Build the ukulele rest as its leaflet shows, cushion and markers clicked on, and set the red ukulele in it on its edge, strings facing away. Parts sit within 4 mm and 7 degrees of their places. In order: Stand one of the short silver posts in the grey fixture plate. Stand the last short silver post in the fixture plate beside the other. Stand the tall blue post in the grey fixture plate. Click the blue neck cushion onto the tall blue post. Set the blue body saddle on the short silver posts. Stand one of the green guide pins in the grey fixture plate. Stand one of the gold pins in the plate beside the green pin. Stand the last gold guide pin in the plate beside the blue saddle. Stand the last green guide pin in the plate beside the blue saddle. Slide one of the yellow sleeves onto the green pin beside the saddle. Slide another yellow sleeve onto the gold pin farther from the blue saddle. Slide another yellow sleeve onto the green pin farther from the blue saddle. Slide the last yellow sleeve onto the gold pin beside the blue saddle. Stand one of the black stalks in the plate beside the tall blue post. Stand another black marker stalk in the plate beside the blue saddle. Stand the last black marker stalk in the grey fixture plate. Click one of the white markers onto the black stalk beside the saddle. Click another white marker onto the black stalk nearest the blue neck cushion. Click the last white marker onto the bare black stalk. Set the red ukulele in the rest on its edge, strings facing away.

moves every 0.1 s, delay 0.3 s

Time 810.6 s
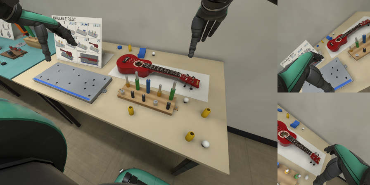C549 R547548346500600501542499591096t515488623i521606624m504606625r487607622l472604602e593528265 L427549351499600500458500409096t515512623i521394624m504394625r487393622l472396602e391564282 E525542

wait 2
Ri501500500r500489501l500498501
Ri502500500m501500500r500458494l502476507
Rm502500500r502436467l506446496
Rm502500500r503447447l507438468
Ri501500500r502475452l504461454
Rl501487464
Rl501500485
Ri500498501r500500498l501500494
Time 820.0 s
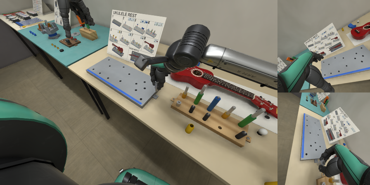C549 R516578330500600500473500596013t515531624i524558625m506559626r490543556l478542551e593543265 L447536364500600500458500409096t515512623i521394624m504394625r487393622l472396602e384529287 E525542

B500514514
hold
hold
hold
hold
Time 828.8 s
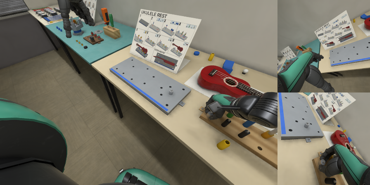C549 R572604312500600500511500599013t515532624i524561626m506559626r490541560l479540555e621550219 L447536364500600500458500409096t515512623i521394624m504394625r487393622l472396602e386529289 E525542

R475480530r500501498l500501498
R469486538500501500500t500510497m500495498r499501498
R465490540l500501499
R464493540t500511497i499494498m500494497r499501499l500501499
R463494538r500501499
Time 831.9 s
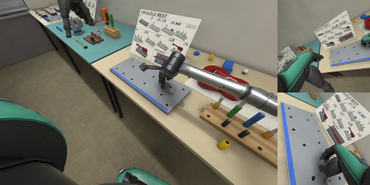C549 R527605357501600499512501599013t514532624i524560625m506558625r490543556l478542551e582553269 L447536364500600500458500409096t515512623i521394624m504394625r487393622l472396602e386529289 E525542

hold
R500500500499500500500t500506498i500497499m500497499
Rt501500500i500499500m500499500
R500499500t500499500i500501500m500501500
R500497499t500499500i500502500m500502500
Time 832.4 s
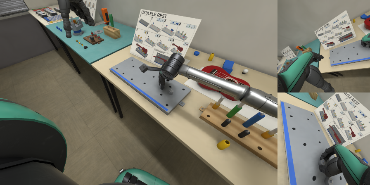C549 R527606357501600499512501599013t514532624i524560625m506558625r490543556l478542551e582553269 L447536364500600500458500409096t515512623i521394624m504394625r487393622l472396602e386529289 E525542

R500489499t500498500i500503500m500503500
R501479499t500497500i500503500m500503500
R506469496t500492500i500508500m500510500r500499504l501498502
R513465491500501500500t500491500i500510500m500512500l500499503
R524467483500502500500t500494500r500498507l501498505
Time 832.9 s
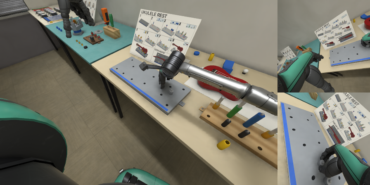C549 R527601356501600499512501599019t514529624i524563625m506562626r490543556l478542551e583551269 L447536364500600500458500409096t515512623i521394624m504394625r487393622l472396602e386529288 E525542

R534473475500503500500l500499503
R541481471500503500500r500500504e538495473
R543487469499502500500r500500502l500500502e537499469
R543490468499502500500r500500502
R543490469499503500500t501500500r500500502
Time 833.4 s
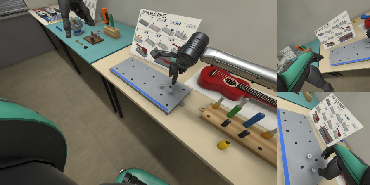C549 R544585344500600500516500599038t514521624i524573625m506573626r490541563l478540556e598545261 L447536364500600500458500409096t515512623i521394624m504394625r487393622l472396602e386529289 E525542

R543491469499503500500r500500502l500500502
R543490468499503500500
R543491468499503500500
R543491469499503500500
R543491469499503500500l501499501
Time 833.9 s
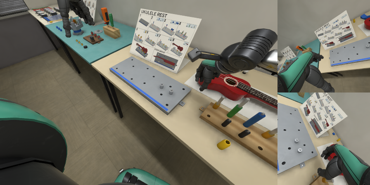C549 R567579327500600500521500598038t515521624i524573625m506573626r490541566l478540559e615543240 L447536364500600500458500409096t515512623i521394624m504394625r487393622l472396602e386529288 E525542

R543490468499503500500
R543491468
R543494469500502500500
R540503471500503500500
R535512474
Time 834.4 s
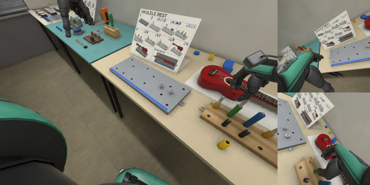C549 R590575310500600500526500597038t515521624i524573625m506573626r490541566l479539560e623539214 L447536364500600500458500409096t515512623i521394624m504394625r487393622l472396602e386529288 E525542

R523519483499501500500
R510520492
R503512498
R501504500
hold
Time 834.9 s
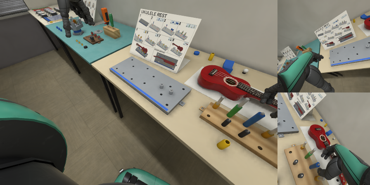C549 R603581300500600499529501596038t515521624i524573625m506573626r490541566l479539560e623538196 L447536364500600500458500409096t515512623i521394624m504394625r487393622l472396602e386529289 E525542

hold
R500508501t500503500i500497500m500496500
R500517502t500505500i500495500m500494500
R500525501501500501500
R500527500t500504500i500495500m500494499
R500523499t500504500i500495500m500494499
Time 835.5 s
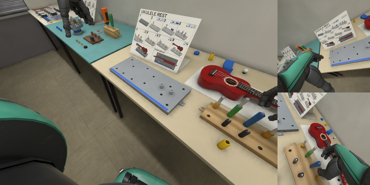C549 R603585301500600499529501596035t515522624i524572625m506572626r490541566l479539560e623539196 L447536364500600500458500409096t515512623i521394624m504394625r487393622l472396602e386529289 E525542

R500516500t500504500i500495500m500494500
R500508500t500504500i500495500m500495500
Rt500504500i500495500m500496500
Rt500504500i500495500m500495500
Rt500502500i500495500m500495500
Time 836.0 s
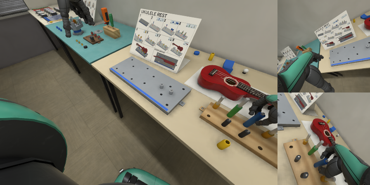C549 R603597301500600500529500596019t515529624i524563625m506562625r490541566l479539560e623541196 L447536364500600500458500409096t515512623i521394624m504394625r487393622l472396602e386529288 E525542

R500500500i500498500m500499500
Rt500506498i499498499m500499498r500500499l500500499
Rt501511497i499497499m500497498r500500497l500500498
Rt501513496i499495498m500495497l501500497
Rt501510497i499495498m500495498r500500497
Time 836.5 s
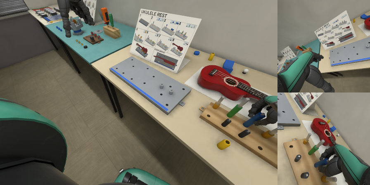C549 R603597301500600500529500596015t515530625i524559626m506559626r490541566l479539560e623541196 L447536364500600500458500409096t515512623i521394624m504394625r487393622l472396602e386529289 E525542

Rt500507498i499496498m500496498r500500497l501501497
R500498500r500500497
R500490500r500500497l500500498
R500479500i499496499r500500497l500500498
R499468500
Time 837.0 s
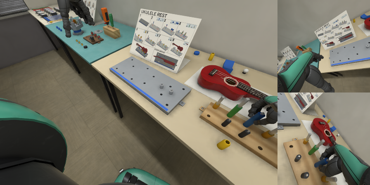C549 R603597301500600500529500596013t515532624i524560625m506559625r490541562l479539556e623541196 L447536364500600500458500409096t515512623i521394624m504394625r487393622l472396602e386529288 E525542

R497460500
R487457499t501509498i499495499r500501498l500501498
R475460498t501511497m500495498e501492513
R462476498499501500500i499494498e502495519
R452492500r499501499l500501499
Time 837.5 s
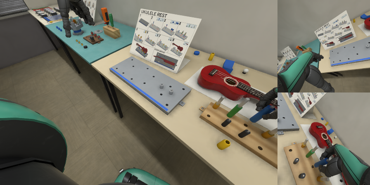C549 R601579301500600501529500596013t515531624i524560625m506559625r490541559l479540553e623538196 L447536364500600500458500409096t515512623i521394624m504394625r487393622l472396602e386529289 E525542

R449503506r499501499
R451508514l500501499
R453509521500500500500
R456509527
R460509530500501500500
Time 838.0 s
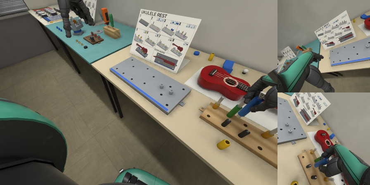C549 R579575302500600500530500596013t515532624i524559625m506559625r490542557l478541551e623539214 L447536364500600500458500409096t515512623i521394624m504394625r487393622l472396602e387529289 E525542

R464508530
R472505525
R481503518
R491501509
hold
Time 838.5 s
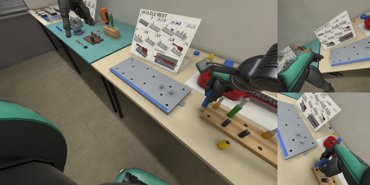C549 R557580317500600499530501595013t515532624i524559625m506559625r490542556l478542551e614544240 L447536364500600500458500409096t515512623i521394624m504394625r487393622l472396602e387529288 E525542

hold
hold
hold
B503503501
B508507504
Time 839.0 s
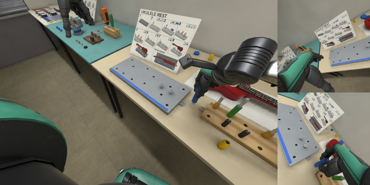C549 R554580321500600500530501595013t515532624i524559625m506559625r490542556l478542551e612544243 L447536364500600500458500409096t515512623i521394624m504394625r487393622l472396602e386529289 E525542

B514512506
B519517509
R499501503 B524521511
B529525513
B533528515
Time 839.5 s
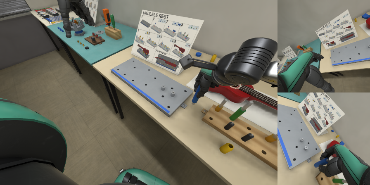C548 R554580321499600500530500595013t515532624i524559625m506559625r490542556l478542551e612545246 L447536364500600500458500409096t515512623i521394624m504394625r487393622l472396602e385529290 E525542

B535531517
B537533518
B540535518
B541536518
B540536518
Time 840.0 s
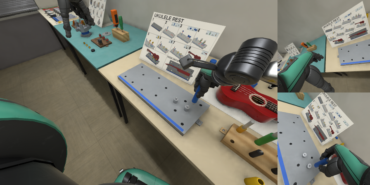C549 R554580321499600500530500595013t515532624i524559625m506559625r490542556l478542551e611544247 L447536364500600500458500409096t515512623i521394624m504394625r487393622l472396602e385529291 E525542

B538534518
B537532517
B534530516
B531527515
B527523512
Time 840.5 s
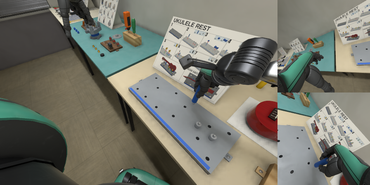C549 R554580321500600499530501595013t515532624i524559625m506559625r490542556l478542551e612544246 L447536364500600500458500409096t515512623i521394624m504394625r487393622l472396602e386529290 E525542

B522519510
B517515508
B512510505
B505505502
hold
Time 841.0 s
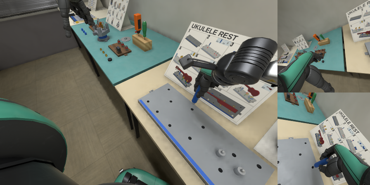C549 R554580321500600499530501595013t515532624i524559625m506559625r490542556l478542551e612544244 L447536364500600499458499409096t515512623i521394624m504394625r487393622l472396602e386529288 E525542

hold
hold
hold
hold
hold
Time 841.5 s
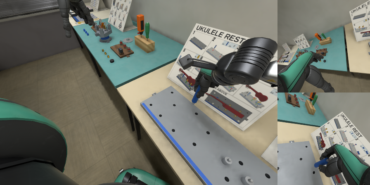C548 R554580321500600500530500595013t515532624i524559625m506559625r490542556l478542551e612544244 L447536364500600500458500409096t515512623i521394624m504394625r487393622l472396602e386529289 E525542

hold
R490503503
R480508507
R471513511
R466517513
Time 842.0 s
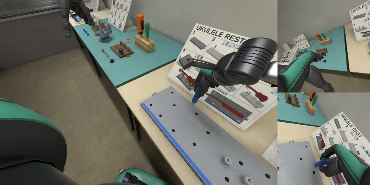C549 R553580321500600500531500595013t515532624i524559625m506559625r490542556l478542551e611545245 L447536364500600500458500409096t515512623i521394624m504394625r487393622l472396602e386529289 E525542

R472518510
R483515505501500500500
R493508502
R498502500
hold
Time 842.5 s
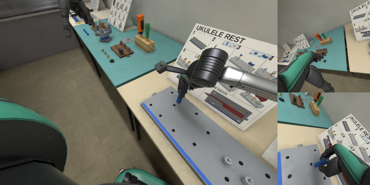C549 R539589326500600499531501595013t515532624i524559625m506559625r490542556l478542551e602549255 L447536364500600500458500409096t515512623i521394624m504394625r487393622l472396602e387529288 E525542

hold
hold
R501501501
R501502502
R501504502501500501500
R500505501
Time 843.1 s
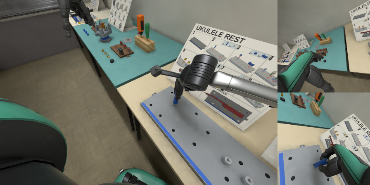C549 R538590327500600500530500595013t515532624i524559625m506559625r490542556l478542551e602549255 L447536364500600500458500409096t515512623i521394624m504394625r487393622l472396602e386529288 E525542

R500505500500500500500
R500504499
R500504499
R500505500
R500505500
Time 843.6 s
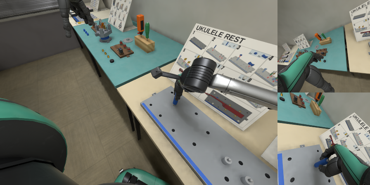C549 R538593328499600501531500595013t515532624i524559625m506559625r490542556l478542551e602550255 L447536364500600500458500409096t515512623i521394624m504394625r487393622l472396602e386529288 E525542

R500505500
R500505500
R500504500
R500502499
R500501499
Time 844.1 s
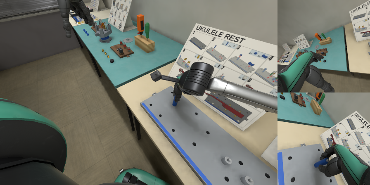C549 R538596328499600501531500595013t515532624i524559625m506559625r490542556l478542551e602551255 L447536364500600500458500409096t515512623i521394624m504394625r487393622l472396602e386529288 E525542

hold
hold
E492499
E469496
E436491
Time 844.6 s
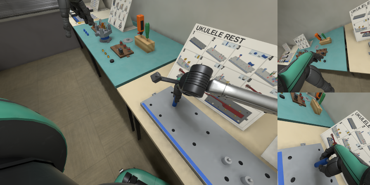C549 R538597328499600501531500595013t515532624i524559625m506559625r490542556l478542551e602552255 L447536364500600500458500409096t515512623i521394624m504394625r487393622l472396602e386529289 E525542

E404487
E382484
E377484
E389486
E418489
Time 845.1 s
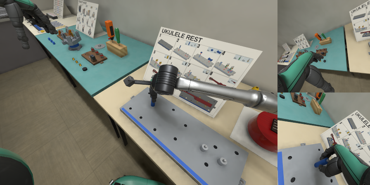C547 R503597334499600500496500600013t515532624i524559625m506559625r490542556l478542551e588552287 L405537337500600500491500400096t515512623i521394624m504394625r487393622l472396602e374530245 E504539

hold
hold
Rt502511497r500501499
hold
hold
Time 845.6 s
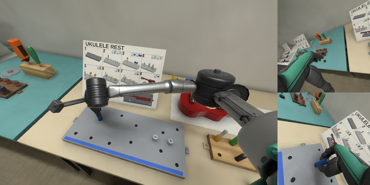C543 R461598325499600500456500590013t515532624i524559625m506559625r490542556l478542551e557553317 L370538289500600500532500405096t515512623i521394624m504394625r487393622l472396602e378531192 E480536

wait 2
Rt501506498i500497499m499497499
R500500500t500501500i500499500m500499500
Rt500499500i500501500m500501500
R500498500t500498500i500502500m501502500
R500489500t500498500i500502500m500503500
R500478500t500498500i500503500m500503500
R500467500t500493500i500508500m500508500r500499502l500499502
R500459500t500488500i500513500m500513500r500499504l500499503
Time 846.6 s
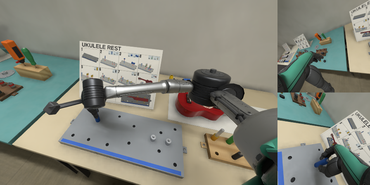C543 R460598325499600500455500590017t515530624i524561625m507561625r490543556l478542551e557553317 L370538288500600500533500406096t515512623i521394624m504394625r487393622l472396602e379531191 E480536

R500452500t500484500i500517500m500517500r500497505l501497504
R500448500t500485500i499516500m500516500r500499506l501499505e493480503
R500446501t500491500
R500446501r500501504l500500503
R503446504500501500500i500501500r500500502l500499502
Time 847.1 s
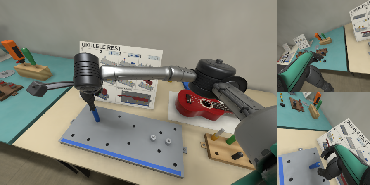C543 R460574325499600500455499590051t515514624i524579626m506579625r490540561l479539555e555543319 L370538288500600500533500406096t515512623i521394624m504394625r487393622l472396602e379531191 E480536

R507449509500502500500r500500502l500500502
R515457519500503501500
R524467529500504502500r500499501l501500501
R531481537499505503500
R534491540499506503500
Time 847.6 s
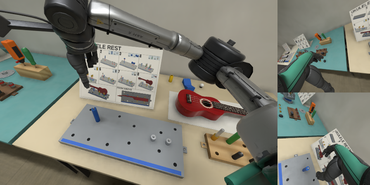C543 R462548327498600500457499590060t515510624i523584625m507584625r490541565l478539559e554530319 L370538288500600500533500406096t515512623i521394624m504394625r487393622l472396602e379531191 E480536

R535497542500506503500
R535499542500506503500e527509496
R534501541499507503500
R534500541499507503500
R534500542500507503500
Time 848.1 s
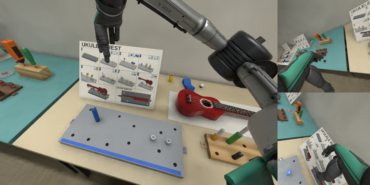C543 R479540348493600499466498594060t515510624i523584625m507584625r490540566l479539559e569531318 L370538288500600500533500406096t515512623i521394624m504394625r487393622l472396602e379531191 E480536

R535500542500507503500
R535500541500508503500
R535500541500508503500
R534500541500507503500
R534500541499507504500
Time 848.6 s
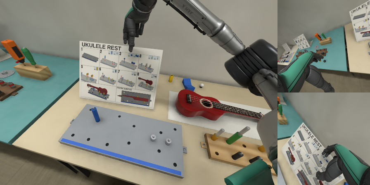C543 R498540371487599499479499598060t515510624i523584625m507584625r490540566l479539559e579533315 L370538288500600500533500406096t515512623i521394624m504394625r487393622l472396602e379531191 E480536

R535500542500507504500
R535500542500507503500
R534500541500507503500
R533501541500507503500
R533507540501506502500
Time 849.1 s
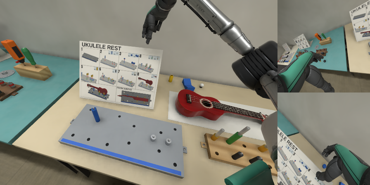C543 R517541393480598499492499600060t515510624i523584625m507584625r490540566l479539559e581533314 L370538288500600500533500406096t515512623i521394624m504394625r487393622l472396602e379531191 E480536

R530517537501505502500
R523531529500505502500
R516542520500504501500
R508550511501502501500
R503553503
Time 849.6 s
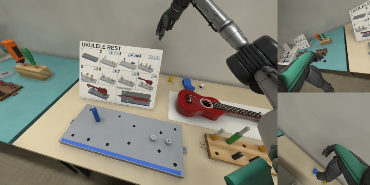C543 R536548415475597500504501600060t515510624i523584625m507584625r490540566l479539559e575532316 L370538288500600500533500406096t515512623i521394624m504394625r487393622l472396602e379531191 E480536

R500553499
R500553499
R499554500
R500554500
R500552499
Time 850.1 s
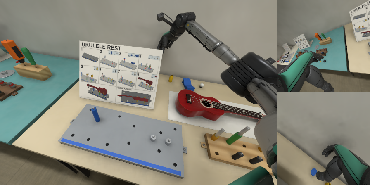C543 R538577418474597501506500600060t515510624i523584625m507584625r490540566l479539559e579544314 L370538288500600500533500406096t515512623i521394624m504394625r487393622l472396602e379531191 E480536

R500548499
R500538499
R500526500
R500513500
R500504500
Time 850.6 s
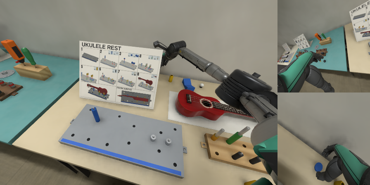C543 R538602418474597501506500600060t515510624i523584625m507584625r490540566l479539559e578554313 L370538288500600500533500406096t515512623i521394624m504394625r487393622l472396602e379531191 E480536

hold
hold
R501507500t500503500i500498500m500497500
R503514501t500505500i500495500m500495500
R502516501t500505500
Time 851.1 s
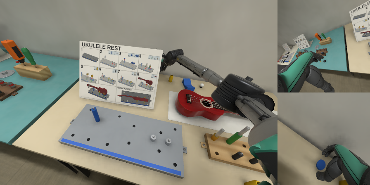C543 R538607418474597502506500600060t515510624i523584625m507584625r490540566l479539559e577555313 L370538288500600500533500406096t515512623i521394624m504394625r487393622l472396602e379531191 E480536

R501512501t500505500i500495500m500495500
R501507500t500504500i500495500m500495500
Rt500504500i500495500m500495500
Rt500504500i500495500m500495500
Rt500504500i500495500m500495500
